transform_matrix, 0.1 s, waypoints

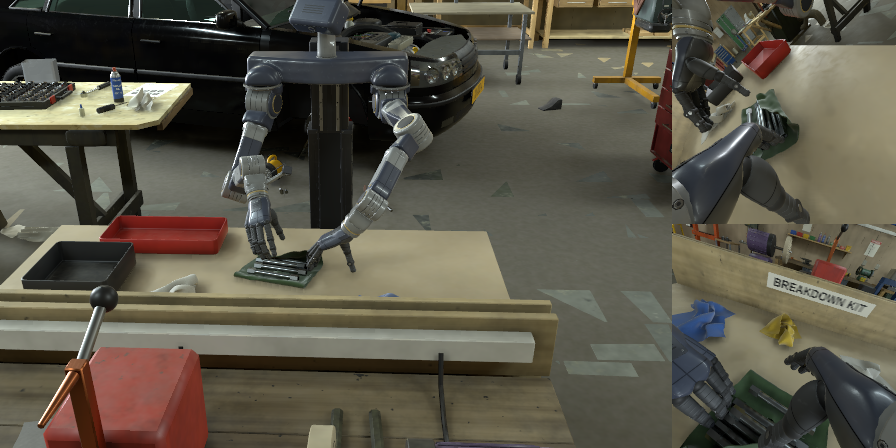R 618 -107 919, 10 38 -92, 99 -11 7, 96, tips 15 -12 123, 21 106 124, 4 106 126, -13 107 122, -28 104 102. L 591 45 839, 0 0 -100, 21 98 0, 96, tips 15 12 123, 21 -102 126, 4 -107 125, -13 -107 122, -28 -105 102. Base. Camera 2231 146 1744, -90 -5 -43, -5 100 -1
right matrix: 0.074 0.992 0.101 0.618 0.920 -0.107 0.377 -0.107 0.385 0.065 -0.921 0.919; gripper: 0.096; thumb: 0.015 -0.012 0.123; index: 0.021 0.106 0.124; middle: 0.004 0.106 0.126; ring: -0.013 0.107 0.122; little: -0.028 0.104 0.102
left matrix: -0.979 0.206 0.005 0.591 0.206 0.979 -0.003 0.045 -0.005 -0.002 -1.000 0.839; gripper: 0.096; thumb: 0.015 0.012 0.123; index: 0.021 -0.102 0.126; middle: 0.004 -0.107 0.125; ring: -0.013 -0.107 0.122; little: -0.028 -0.105 0.102
base: 0.000 0.000 0.000

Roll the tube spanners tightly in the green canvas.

right matrix: 0.085 0.992 0.098 0.617 0.926 -0.115 0.360 -0.107 0.368 0.060 -0.928 0.916; thumb: 0.014 -0.013 0.123; index: 0.022 0.106 0.124; middle: 0.004 0.107 0.126; ring: -0.013 0.107 0.121
left matrix: -0.979 0.206 0.000 0.591 0.206 0.979 0.003 0.045 0.001 0.003 -1.000 0.839; thumb: 0.016 0.012 0.122; index: 0.021 -0.106 0.124; middle: 0.004 -0.108 0.126; little: -0.028 -0.105 0.103
